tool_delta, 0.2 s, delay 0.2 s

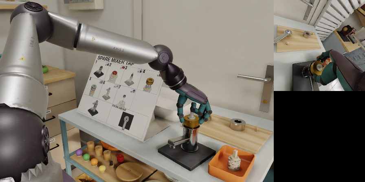R 177 337 693, -1 100 1, 100 1 1, 43, tips 15 17 124, 25 75 126, 6 75 125, -10 42 56, -22 41 51. Base. Camera 462, 0 32 95, 100 1 0

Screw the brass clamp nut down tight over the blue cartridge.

R501499501498499610485t502518497i498491499m500490498r500499500l500500500 B500500500
